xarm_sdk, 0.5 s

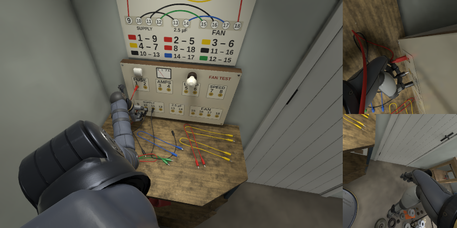R 360 -193 160, -14 -6 -99, 98 10 -14, 96, tips 15 -12 123, 21 106 124, 4 106 125, -13 107 122, -28 104 102. L 408 632 87, 83 -32 -45, 32 -38 87, 0, tips 17 -36 105, 18 -57 107, 6 -45 63, -10 -43 56, -22 -42 51. Base. Head 49 46. Camera 102 61 728, 46 53 -72, 76 -65 0
right.set_servo_cartesian([360.2, -193.0, 159.9, -171.8, 2.5, 96.2])
right.set_gripper_position(850)
right.move_thumb(15.0, -12.1, 123.1)
right.move_index(21.1, 105.7, 124.2)
right.move_middle(4.0, 106.3, 125.3)
right.move_ring(-12.5, 106.7, 121.6)
right.move_little(-28.1, 104.4, 102.2)
left.set_servo_cartesian([407.6, 631.5, 87.3, 117.4, -12.0, 62.6])
left.set_gripper_position(1)
left.move_thumb(16.9, -36.0, 105.4)
left.move_index(18.5, -57.3, 107.3)
left.move_middle(6.1, -45.0, 62.9)
left.move_ring(-10.3, -42.9, 56.2)
left.move_little(-22.0, -41.8, 51.2)
base.move(0.0, 0.0, 0.0)
head.move(49.3, 45.8)

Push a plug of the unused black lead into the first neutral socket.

right.set_servo_cartesian([360.2, -193.0, 159.8, -171.8, 2.5, 96.2])
right.move_thumb(14.9, -12.0, 123.1)
right.move_ring(-12.6, 106.7, 121.6)
left.set_servo_cartesian([408.7, 641.1, 94.6, 117.4, -12.2, 62.8])
left.set_gripper_position(0)
left.move_thumb(19.3, -48.8, 98.5)
left.move_index(21.3, -45.4, 100.8)
left.move_middle(6.1, -44.3, 62.7)
left.move_ring(-10.6, -42.3, 55.7)
left.move_little(-21.5, -41.4, 51.2)
base.move(0.2, 0.0, 0.0)
head.move(49.1, 45.7)
